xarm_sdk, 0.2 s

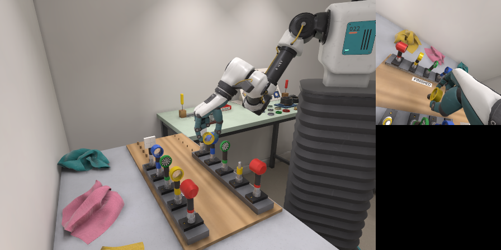R 454 -435 188, 0 0 -100, 59 -81 0, 21, tips 15 21 125, 15 68 125, 6 45 63, -10 42 56, -22 42 51. Base. Camera 1061 -222 459, -86 -39 -34, -41 91 -4
arm.set_servo_cartesian([453.5, -434.5, 188.3, 179.9, 0.1, 36.1])
arm.set_gripper_position(185)
arm.move_thumb(15.0, 20.7, 124.6)
arm.move_index(15.4, 68.0, 125.3)
arm.move_middle(6.2, 45.2, 62.8)
arm.move_ring(-10.5, 42.2, 55.8)
arm.move_little(-22.1, 41.9, 50.9)
base.move(0.0, 0.0, 0.0)

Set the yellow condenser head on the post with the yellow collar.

arm.set_servo_cartesian([456.3, -370.9, 187.7, 180.0, 0.1, 43.1])
arm.set_gripper_position(48)
arm.move_thumb(16.2, 36.4, 121.5)
arm.move_index(17.6, 54.3, 122.2)
arm.move_middle(6.2, 44.4, 63.3)
arm.move_ring(-10.7, 42.4, 55.6)
arm.move_little(-21.7, 41.9, 50.7)
base.move(0.0, 0.1, 0.0)
